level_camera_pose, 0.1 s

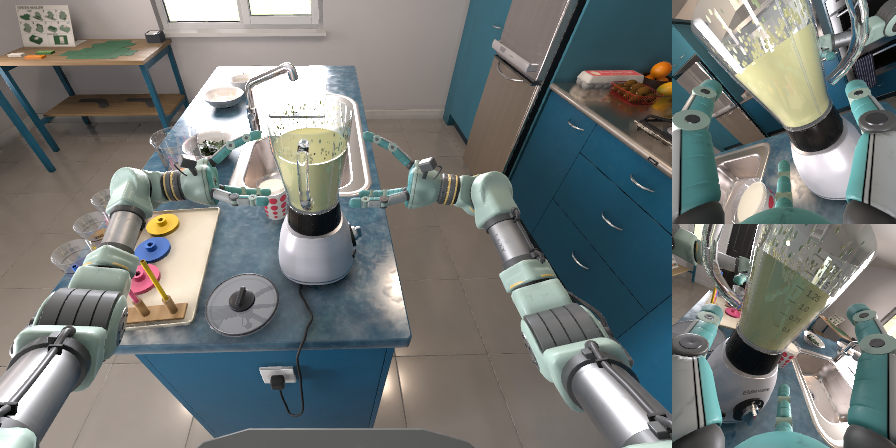R 56 381 541, -97 0 23, 23 0 97, 142, tips 0 -81 147, 71 41 146, -71 41 146. L -154 381 546, 98 0 19, 19 0 -98, 142, tips 0 81 147, 71 -41 147, -71 -41 147. Base. Head 0 43. Camera 644, 0 69 73, 100 0 0
R514595385403500523523500597142t500500500i500500500m500500500 L462595386598500519519500402142t500500500i500500500m500500500 B500500500 E500500

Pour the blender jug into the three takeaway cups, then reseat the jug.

R506595387403500523523500597142t500498499 L470595388t500501500
